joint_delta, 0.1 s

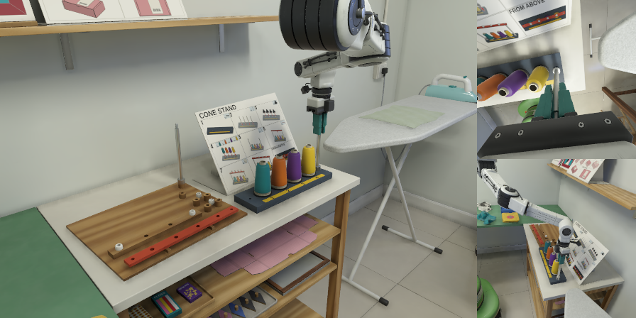R joints 101 79 -103 59 87 -73 164, 468 -643 980, 0 0 -100, -41 -91 0, 14. Torso joints 583. Base. Camera 176 641 1396, 40 -84 -38, -91 -42 -2

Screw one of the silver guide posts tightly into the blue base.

R500499501498500500504486 B500500500
